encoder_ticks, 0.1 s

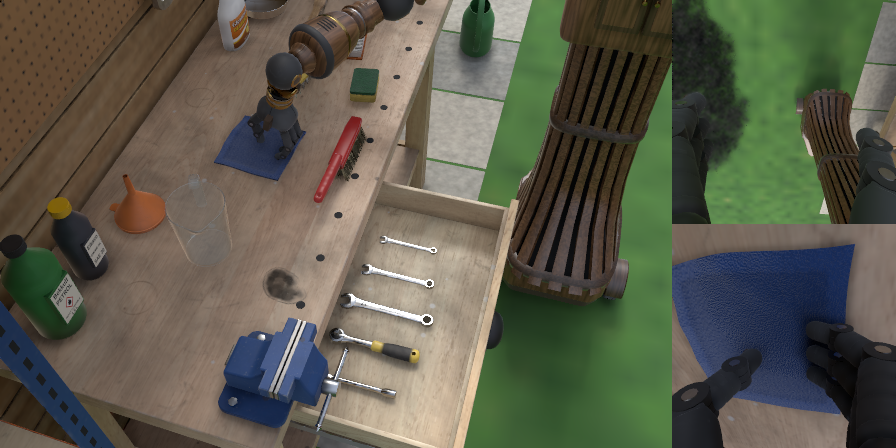R joints 18 58 64 40 -89 -107, 464 -744 186, -1 -24 -97, 9 97 -24, 39, tips 0 -29 145, 23 28 146, 0 28 146, -23 28 147. L joints -10 142 120 -46 57 -68, 435 370 455, 0 0 -100, 0 -100 0, 126, tips 0 76 145, 23 -74 147, 0 -74 147, -23 -74 147. Torso joints 790. Camera 1518 -178 1350, -58 -23 -78, -31 95 -5
2254,2703,2780,2505,1035,835,39,0,-29,145,23,28,146,0,28,146,-23,28,147,1934,3660,3415,1519,2702,1269,126,0,76,145,23,-74,147,0,-74,147,-23,-74,147,790

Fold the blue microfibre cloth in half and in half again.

2165,2746,2872,2593,1034,910,41,0,-30,145,23,30,147,0,30,147,-23,30,147,1933,3659,3415,1518,2701,1270,126,0,76,145,23,-74,147,0,-74,147,-23,-74,147,790
